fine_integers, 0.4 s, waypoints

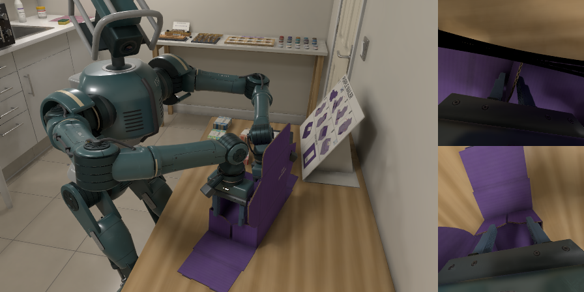R 488 -109 87, -1 1 -100, -100 -4 1, 63. L 513 118 21, 23 0 -97, 2 -100 0, 25. Base. Camera 822 -729 706, -44 74 -50, 85 52 1
48752,-10943,8678,22659,-21693,-255,6325,51340,11785,2122,-31190,-245,-3647,2546,0,0,0

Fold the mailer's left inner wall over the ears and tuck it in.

48965,-10982,7488,22686,-21829,-14,6178,50941,11962,4471,-31384,-344,-3022,2546,-1,1,1
